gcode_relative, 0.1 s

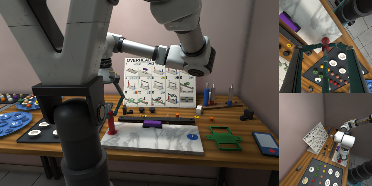R 281 11 907, 0 0 -100, -32 95 0, 21, tips 0 -18 200, 15 9 200, -13 8 199. Base. Camera -368 -224 1253, 92 15 -35, 14 -99 -5

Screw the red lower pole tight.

G91 G1 X0.0 Y0.0 Z0.0 A-0.2 B-0.1 C7.4 S22.1
M100 (thumb) 0.0 -2.2 0.5
M100 (index) 2.1 1.7 0.5
M100 (middle) -2.3 2.0 0.5
